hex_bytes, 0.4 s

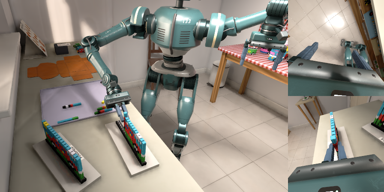R -61 516 668, 41 48 -78, -89 0 -46, 13. L 472 266 729, 0 100 0, -95 0 30, 110. Base. Camera 628, 2 51 86, 100 -4 0

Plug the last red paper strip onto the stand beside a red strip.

78C7FE84B800800800EC5800800800800800800000800800800
